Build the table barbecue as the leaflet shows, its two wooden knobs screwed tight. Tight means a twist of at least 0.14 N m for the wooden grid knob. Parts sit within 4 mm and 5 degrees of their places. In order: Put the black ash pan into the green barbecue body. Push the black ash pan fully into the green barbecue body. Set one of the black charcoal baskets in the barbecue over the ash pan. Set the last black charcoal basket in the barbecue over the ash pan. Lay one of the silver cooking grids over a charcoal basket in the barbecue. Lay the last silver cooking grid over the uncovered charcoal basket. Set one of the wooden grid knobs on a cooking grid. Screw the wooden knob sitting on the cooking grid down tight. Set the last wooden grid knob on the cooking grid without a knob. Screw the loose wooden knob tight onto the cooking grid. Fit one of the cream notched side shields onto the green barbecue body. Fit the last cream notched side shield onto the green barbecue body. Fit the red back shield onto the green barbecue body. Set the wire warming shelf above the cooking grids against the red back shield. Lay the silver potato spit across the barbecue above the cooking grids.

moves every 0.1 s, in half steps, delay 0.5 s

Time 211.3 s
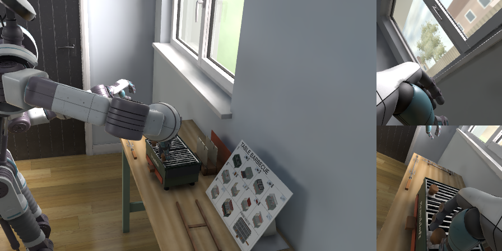C525 R490724644500600501504499600000t504545653i539573654m509555587e464624518 L430719808539569561464572441025t522464653i530420655m506419655e294729719

Rt511507498i494493497
Rt510508498i495493497
Rt509509498
Rt502499500i499502500
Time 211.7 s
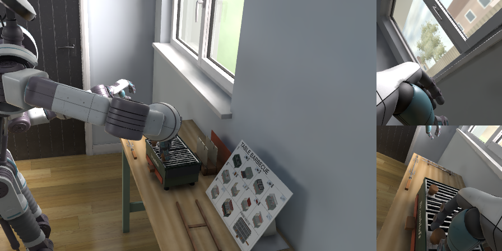C525 R490724644500600501504499600004t508542653i536575655m509555587e464624518 L430719808539569561464572441025t522464653i530420655m506419655e294729719

Rt499496500i501504500
Ri502504500
Rt496499500i505501500
Rt492503500i508497500
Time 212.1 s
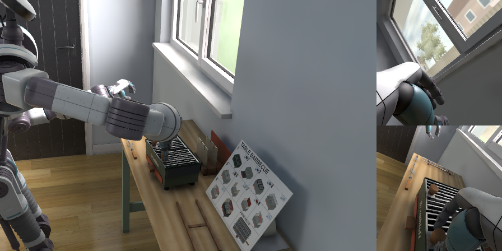C525 R490724644500600501504499600009t514538653i530579654m509555587e464624518 L430719808539569561464572441025t522464653i530420655m506419655e294729719

Rt489507500i510494500
Rt491508500i508493500
Rt498508499i503493499
Rt505510499i496491498
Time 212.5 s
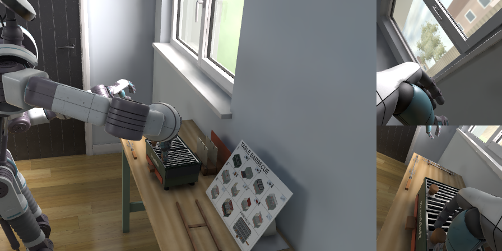C525 R490725644500600501504499600015t513534653i531583654m509555587e464624518 L430719808539569561464572441025t522464653i530420655m506419655e294729719

Rt509510499i493490498
Rt510506500
Ri496494498
hold
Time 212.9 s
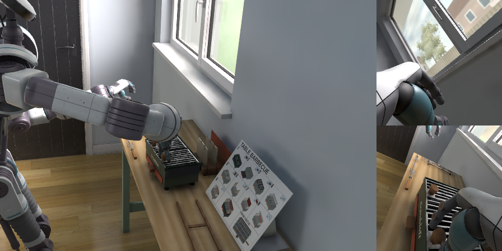C525 R490724644500600501504499600005t501541653i542577654m509555587e464624518 L430719808539569561464572441025t522464653i530420655m506419655e294729719

hold
hold
hold
Rt509506499i497493498
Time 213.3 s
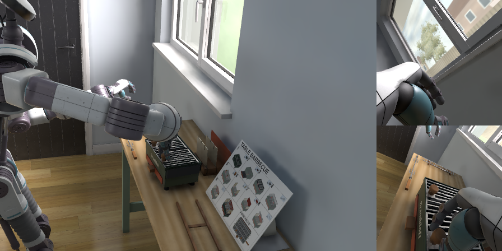C525 R490724644500600501504499600000t505544653i539573654m509555587e464624518 L430719808539569561464572441025t522464653i530420655m506419655e294729719

Ri496493498
hold
Rt506509498i497492497
Rt502506499i500496498
Rt498500500i503501500
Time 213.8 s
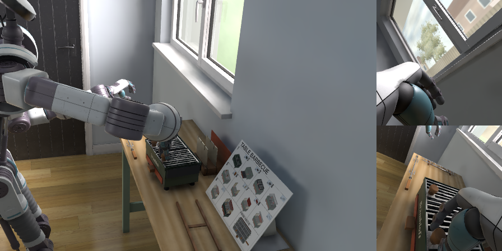C525 R490724644500600501504499600000t506544653i538574654m509555587e464624518 L430719808539569561464572441025t522464653i530420655m506419655e294729719

Rt496498500i503504500
Rt500495500i499506500
Rt507493500i493508500
Rt514492500i487507500
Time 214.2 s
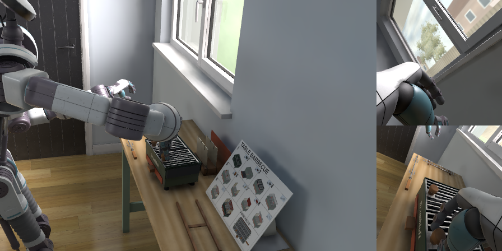C525 R490724644500600501504499600003t507542653i537574655m509555587e464624518 L430719808539569561464572441025t522464653i530420655m506419655e294729719

Rt515494500i486505500
Rt499501500i501499500
Rt503498500i497500500m500499505
Rt504498500i496500500m500499506
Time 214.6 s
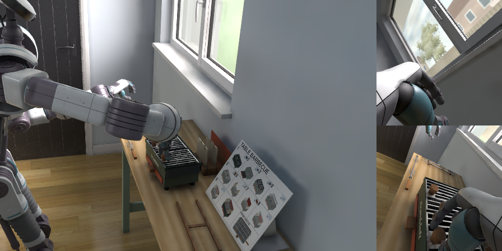C525 R490725644500600501504499600006t504540653i539578654m509555587e464624518 L430719808539569561464572441025t522464653i530420655m506419655e294729719

Ri495501500
Rt503497500i497502500
R498498501499500498500
hold
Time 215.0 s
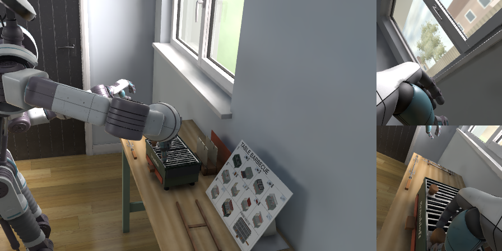C525 R490724644500600501504499600017t518533653i527585654m509555587e464624518 L430719808539569561464572441025t522464653i530420655m506419655e294729719

hold
hold
Rt500503500i500499500
R503500501501500502500t500505500i500496500
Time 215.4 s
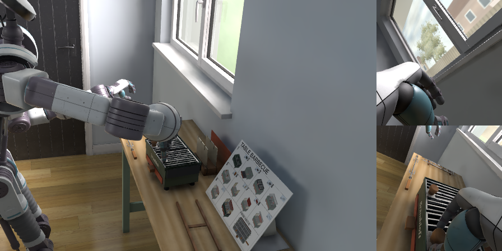C525 R490724644500600501504499600019t521531653i524585654m509554592e464624518 L430719808539569561464572441025t522464653i530420655m506419655e294729719

Rt500505500
Rt500504500i501496500
Rt499500500i501496500
Rt500498500
Rt500502500i500499500
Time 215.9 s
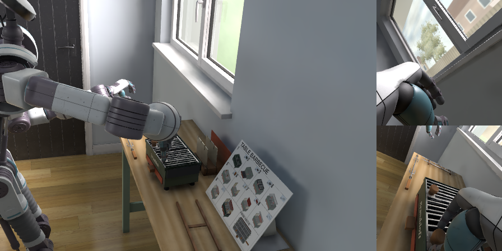C525 R490724644501600500504499600020t522530653i522586654m509554592e464623518 L430719808539569561464572441025t522464653i530420655m506419655e294729719

Rt501513497i501490497m500500498
R500502500498504501500t502523494i503480494m500499496
R500500500500514500500t503526492i504476492
R500500500500522500500m500500496
R500500500500526500500t503526492i503476492m500500496
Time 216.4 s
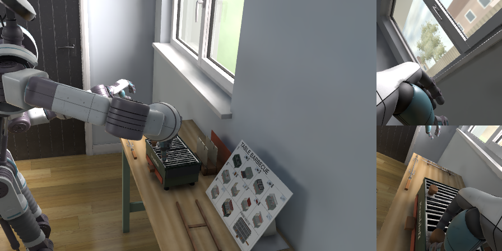C525 R490724644500600501504499600014t521533653i523581655m509554592e464624518 L430719808539569561464572441025t522464653i530420655m506419655e294729719

R500500500500526500500m500500496
R500500500500526500500m500500496
R500502500500526500500
R500502500500528500500m500500496e497510495
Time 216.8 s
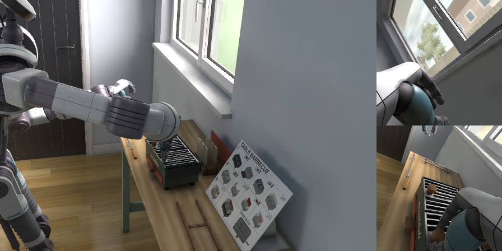C525 R490724644500600501508499600010t521536653i524579654m509554589e464623518 L430719808539569561464572441025t522464653i530420655m506419655e294729719

R500502500500528500500
R500502500500526500500
R500500500500526500500t504526491m500501498
R500500500500528500500
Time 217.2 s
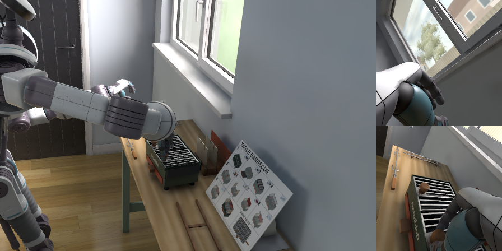C525 R490724644499600501528500596010t521536653i523579654m509554584e464623517 L430719808539569561464572441025t522464653i530420655m506419655e294729719

R500502500499528498500
R500500500499526498500
R500500500500526500500
R500502500500526500500
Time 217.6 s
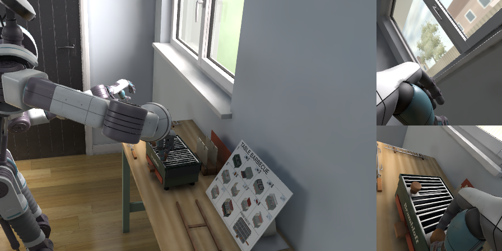C525 R490724644499600501546499589010t520536653i523579654m509554580e463625516 L430719808539569561464572441025t522464653i530420655m506419655e294729719

R500500500500522500500e503508508
hold
R500500500498504501500
hold
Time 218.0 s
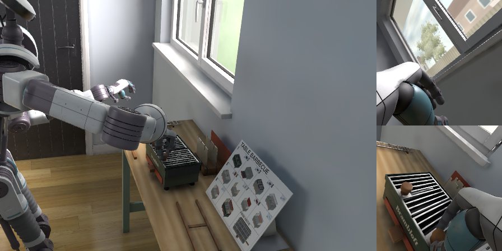C525 R490724644500600501562499578010t521537653i523579654m509555579e462630515 L430719808539569561464572441025t522464653i530420655m506419655e294729719

hold
R500500500499504498500
R500500500499514498500
R500500500500524500500
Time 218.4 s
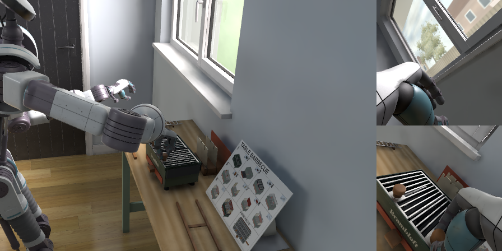C525 R490724644500600501572499570010t521537653i523579654m509555579e463632516 L430719808539569561464572441025t522464653i530420655m506419655e294729719

R500500500500528500500
R500500500498528501500
R498500501498526501500
R498500501500526500500e509506521
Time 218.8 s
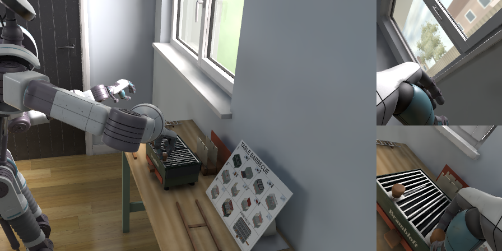C525 R490724644500600501573500568010t521537653i523579654m509555579e463632516 L430719808539569561464572441025t522464653i530420655m506419655e294729719

R500500500500528500500
R500500500498528501500
R498500501497526499500
R500500500497522499500
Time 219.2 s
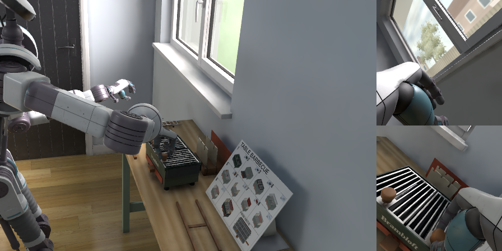C525 R490724644499600501585500552010t521537653i523579654m509555579e463635518 L430719808539569561464572441025t522464653i530420655m506419655e294729719

R500500500500514500500
hold
Rt506525492m500501500
hold
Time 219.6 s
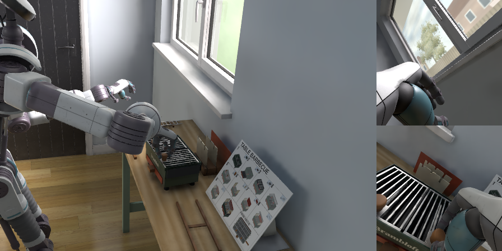C525 R490724644499600501593500537010t520537653i523579654m509555579e465637522 L430719808539569561464572441025t522464653i530420655m506419655e294729719

R499500498498504501500
R499500498500514500500
R500500500500522500500
R499500498500526500500e509504525
